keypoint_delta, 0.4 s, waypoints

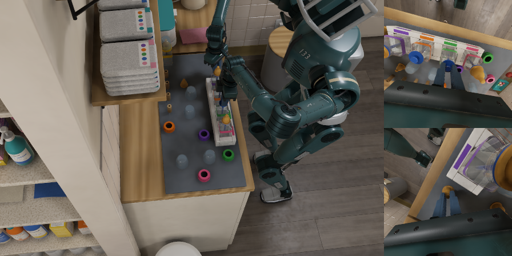R 126 1359 1131, 9 99 -7, -63 0 -78, 10. L 140 1257 893, -8 100 -1, 11 0 -99, 14. Base. Camera 2290, 1 85 52, 100 -1 0

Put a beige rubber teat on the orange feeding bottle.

R500500500497500496503500503 L500508500502500485498500517 B500500500
